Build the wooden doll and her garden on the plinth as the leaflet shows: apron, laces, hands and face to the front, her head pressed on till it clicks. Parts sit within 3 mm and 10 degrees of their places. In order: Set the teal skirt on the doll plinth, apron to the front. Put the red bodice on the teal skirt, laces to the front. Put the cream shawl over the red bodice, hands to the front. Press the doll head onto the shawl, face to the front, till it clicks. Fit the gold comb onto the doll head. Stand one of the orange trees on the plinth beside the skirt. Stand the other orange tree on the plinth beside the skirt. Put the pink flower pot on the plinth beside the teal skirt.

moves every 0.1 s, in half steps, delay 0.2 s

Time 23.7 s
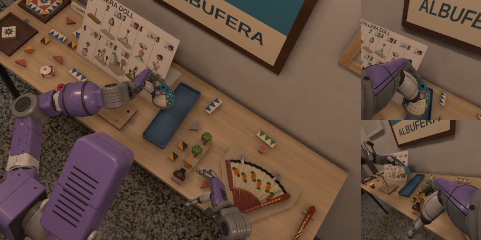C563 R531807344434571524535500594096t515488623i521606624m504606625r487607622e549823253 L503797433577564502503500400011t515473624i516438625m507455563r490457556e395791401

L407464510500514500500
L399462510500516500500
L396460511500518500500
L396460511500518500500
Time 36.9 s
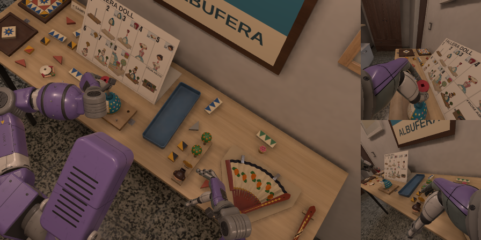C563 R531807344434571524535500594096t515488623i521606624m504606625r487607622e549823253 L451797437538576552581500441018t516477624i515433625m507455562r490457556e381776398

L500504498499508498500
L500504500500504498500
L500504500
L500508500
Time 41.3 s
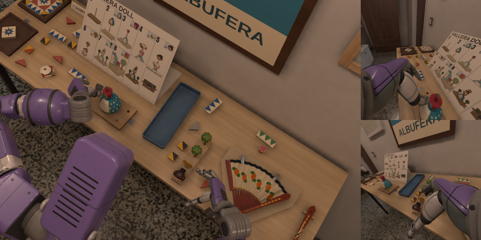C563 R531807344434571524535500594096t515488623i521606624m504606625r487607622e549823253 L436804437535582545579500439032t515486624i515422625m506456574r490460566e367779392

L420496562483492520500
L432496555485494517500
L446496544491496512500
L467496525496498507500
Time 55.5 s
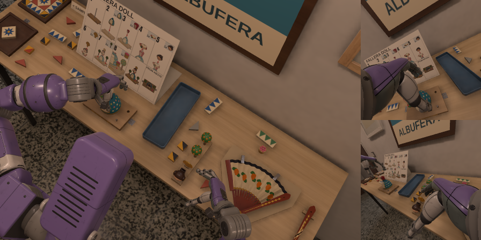C563 R531807344434571524535500594096t515488623i521606624m504606625r487607622e549823253 L466800418517599499457506410081t515501624i524405625m507405625r490460566e374774395

L560514435493482480500
L549512446494486484500
L535510461497488489500
L517506482
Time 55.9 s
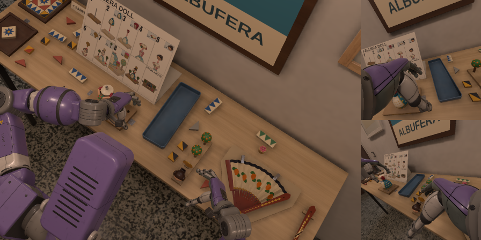C563 R531807344434571524535500594096t515488623i521606624m504606625r487607622e549823253 L479802404531595498470507405081t515501624i524405625m507405625r490460566e384775398

L505502495
hold
hold
hold
Lt500502500i498498500m499509499
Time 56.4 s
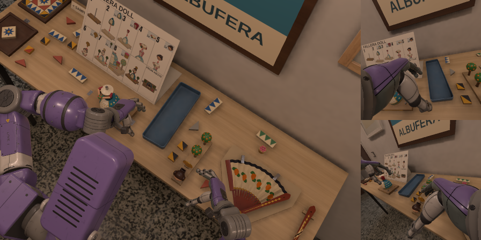C563 R531807344434571524535500594096t515488623i521606624m504606625r487607622e549823253 L481803402533594498472508404081t515501624i524405625m507405625r490460566e387775399

Lt500506500i495494500m498527490
Lt500509499i493491499m499545469
Lt501508499i494493498m501538456
Lm502520463
Lm501505481
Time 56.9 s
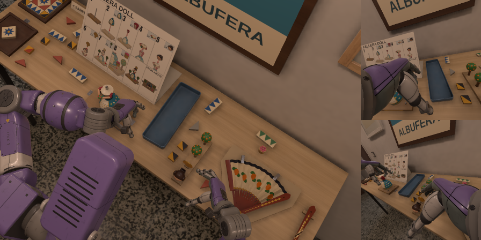C563 R531807344434571524535500594096t515488623i521606624m504606625r487607622e549823253 L481803402533594498472508404072t515510623i517395624m505451594r490460566e387775399

Lt500501500i499497499
hold
hold
L505502497499500498500t500499500i500501500
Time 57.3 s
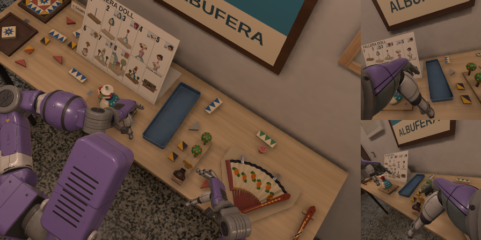C563 R531807344434571524535500594096t515488623i521606624m504606625r487607622e549823253 L481803402533594498472508404071t515512623i515396624m506456575r490460566e387775399

L523512483498494493500t500494501i500507501
L546524466497488487500t500489501i500512501e551506511
L563532454496484484500t500489501i500508501e575510513
L569536445494482482500t500494500i500506500e590518510
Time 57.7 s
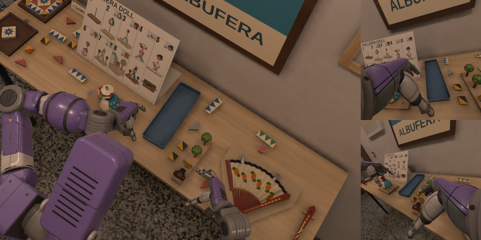C563 R531807344434571524535500594096t515488623i521606624m504606625r487607622e549823253 L486806398538592498477507403061t515506624i515403625m506456575r490460566e392776400

L564538436495480480500t500497500i500501500e593528507
L555540427493480478500t500491501i500510501m500500498r500500499e595534499
L545540421493480478500t500497500i500502500m500500499r500501500e595536491
L536540416495482480500t500492500i500507500m500500499r500500499e597540483
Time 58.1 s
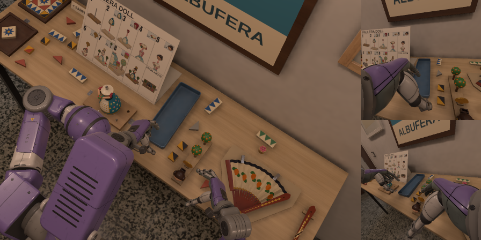C563 R531807344434571524535500594096t515488623i521606624m504606625r487607622e549823253 L500814384551586500492505400049t515497625i515410626m506456574r490460566e412781402

L531542419495482480500t500502499i500497499m500500501r500500501e595544474
L533546428494484482500e585548472
L534542457497490489500e560538474
L532542479e538528481
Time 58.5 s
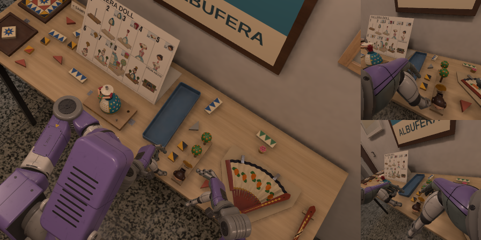C563 R531807344434571524535500594096t515488623i521606624m504606625r487607622e549823253 L508822368563578504506501400046t516495624i515411625m506456574r490460566e432790397

L518524494
L506508500
hold
hold
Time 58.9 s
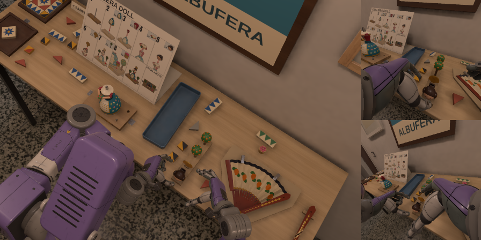C563 R531807344434571524535500594096t515488623i521606624m504606625r487607622e549823253 L513828365564577505507500400048t516496624i515410625m506456574r490460566e437794394

L506508500t500495500i500504500
L512514501500498500500t500493500i500507500
L516520502t500493500i500507500
L520524501500498500500t500494500i500506500
L520524501t500495500i500506500
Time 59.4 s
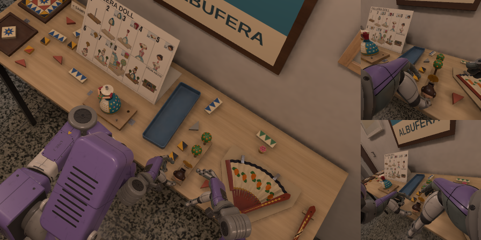C563 R531807344434571524535500594096t515488623i521606624m504606625r487607622e549823253 L515830365564577505508500400039t516490624i515417625m506456574r490460566e438796393

L518522501i500505500
L514516501t500497500i500505500
L510512502t500497500i500505500
L506508501t500496500e505498497
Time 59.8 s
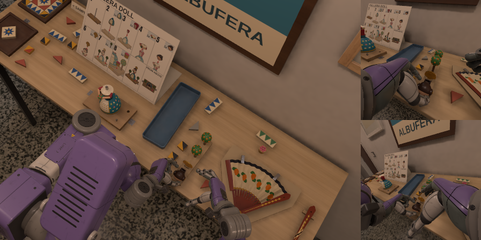C563 R531807344434571524535500594096t515488623i521606624m504606625r487607622e549823253 L519835365564577506509500400031t515485624i515423625m506456574r490460566e440799391

L504506499t500496500i500504500
Lt500496500i500504500
Lt500496500
Li500504500
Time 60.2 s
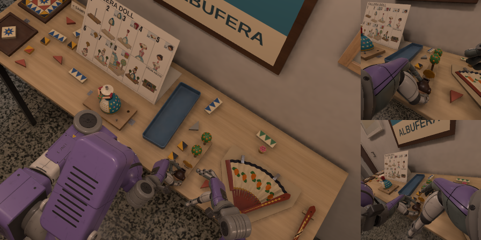C563 R531807344434571524535500594096t515488623i521606624m504606625r487607622e549823253 L520836365564577506509500400024t515481624i515428625m506456574r490460566e441799391

Lt500501500i499500500
Lt500494499i500506499m500500499r500500499
Lt500489498i501510498m500500497r500500497
hold
Lt500489499i501510498m500500497r500500497
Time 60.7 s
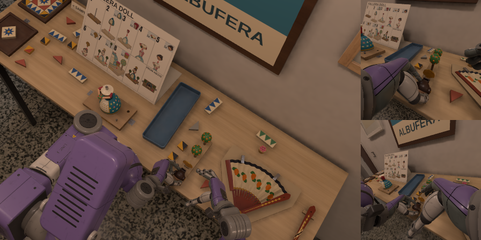C563 R531807344434571524535500594096t515488623i521606624m504606625r487607622e549823253 L520836365564577506509500400021t515480624i515431625m506456574r490460566e441798391

Lt501488498i501511497m500500497r500500497
Lt501487498m500500497r500500497
Lm500500497r500500497
Li502511498m500500497r500499497
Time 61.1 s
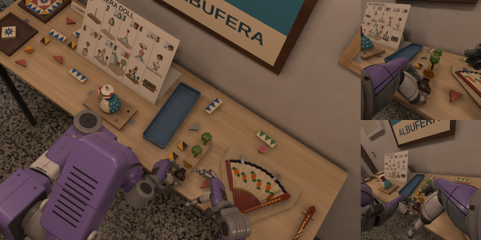C563 R531807344434571524535500594096t515488623i521606624m504606625r487607622e549823253 L520836365564577506509500400020t515479624i515432625m506456570r490460562e441798391

Lm500500497
Lm500500497r500499498
hold
L500498502t501487497i501512497m500499498r500499498
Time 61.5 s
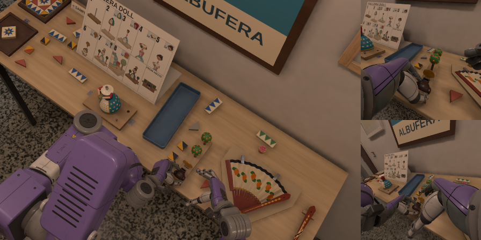C563 R531807344434571524535500594096t515488623i521606624m504606625r487607622e549823253 L520836365564577506509500400020t515479624i515431625m506456566r490459558e441798391

L500480502t501486497i501513497
L500460502m500499499r500499499
L496452507i502513497e499472506
L488454516e487470511
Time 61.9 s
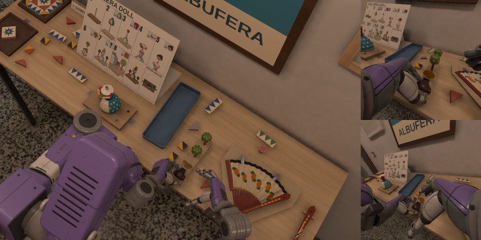C563 R531807344434571524535500594096t515488623i521606624m504606625r487607622e549823253 L520834365564577506509500400020t515478624i515431625m506455563r490458556e441797392

L471458540e457474522
L455462565e426474533
L445464579e404472536
L442466582500498500500e398474530
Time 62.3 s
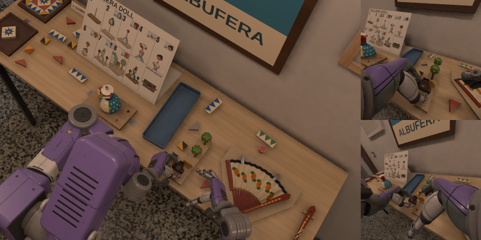C563 R531807344434571524535500594096t515488623i521606624m504606625r487607622e549823253 L515824372564577506509500400020t515478624i515431625m506455563r490457556e432791397

L440464582e396476521
L441464580e391478514
L436464581e389480505
L432464580e392480495
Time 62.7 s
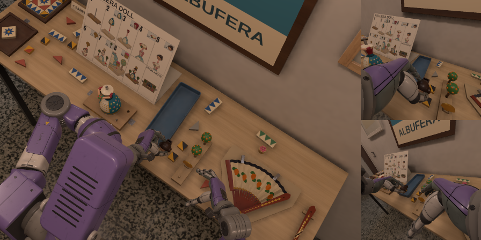C563 R531807344434571525535500594096t515488623i521606624m504606625r487607622e549823253 L503816389564577506510500400020t515478624i515431625m506455563r490457556e409785402

L432466574e396484488
L430464575500498500500e397488482
L426466572e401488475
L423464569e409488469
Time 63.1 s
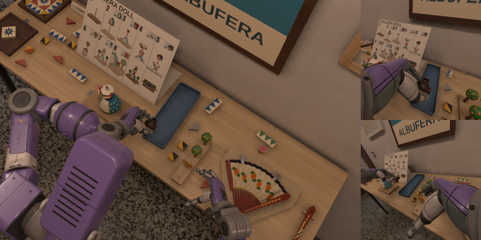C563 R531807344434571525535500594096t515488623i521606624m504606625r487607622e549823253 L489809406564577507510500400020t515478624i515431625m506455563r490457556e386782400

L422462565e416486464
L420466562
L418464564
L418466562500498500500
